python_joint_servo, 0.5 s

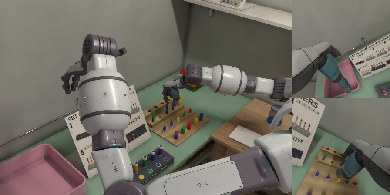R joints 51 42 -46 98 26 -75 53, 756 -270 155, 0 0 -100, 97 -22 0, 21, tips 21 29 153, 22 87 155, 8 54 93. L joints 67 44 -28 103 47 -96 29, 752 316 465, 0 0 -100, -100 0 0, 119, tips 22 14 152, 30 -130 154, 6 -130 154. Torso joints 541. Base. Camera 22 889 1050, 52 -67 -54, -77 -64 6
right.servo_j([0.894, 0.741, -0.794, 1.711, 0.456, -1.304, 0.931])
right.gripper.move(0.021)
right.move_thumb(0.021, 0.029, 0.153)
right.move_index(0.022, 0.087, 0.155)
right.move_middle(0.008, 0.054, 0.093)
left.servo_j([1.168, 0.767, -0.485, 1.806, 0.815, -1.681, 0.514])
left.gripper.move(0.119)
left.move_thumb(0.022, 0.014, 0.152)
left.move_index(0.030, -0.130, 0.154)
left.move_middle(0.006, -0.130, 0.154)
torso.move(0.541)
base.move(0.000, 0.000, 0.000)

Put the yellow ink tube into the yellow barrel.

right.servo_j([0.899, 0.827, -0.730, 1.558, 0.562, -1.171, 0.797])
right.move_thumb(0.021, 0.028, 0.154)
right.move_middle(0.008, 0.054, 0.092)
left.servo_j([1.168, 0.766, -0.486, 1.806, 0.814, -1.682, 0.514])
